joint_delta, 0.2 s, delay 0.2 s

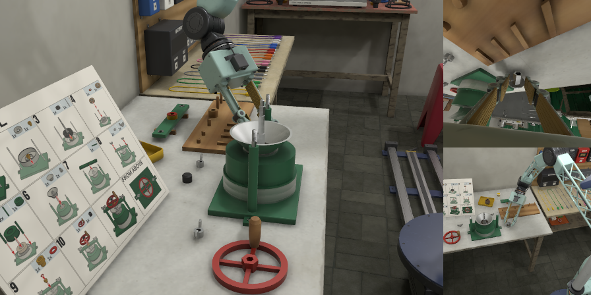R joints -15 64 87 40 66 -154, 684 386 35, -56 46 -70, -63 -77 0, 46. Torso joints 145. Camera 560 1462 517, 19 -88 -43, -98 -21 -1

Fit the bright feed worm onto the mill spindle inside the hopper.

R500488505498505505491
